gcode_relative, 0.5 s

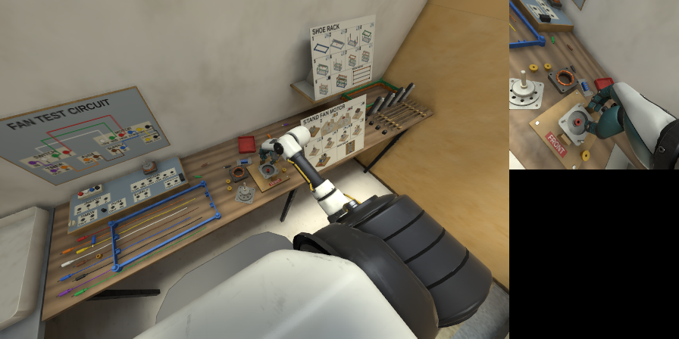R 453 -332 930, -1 0 -100, 94 34 -1, 26, tips 15 26 125, 23 67 126, 7 68 125, -10 40 66, -21 39 60. Base. Head -29 55. Camera 53 -38 1553, 50 -28 -82, -49 -87 0

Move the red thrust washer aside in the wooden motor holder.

G91 G1 X1.5 Y-5.3 Z-69.5 A0.1 B0.3 C-1.2 S25.7
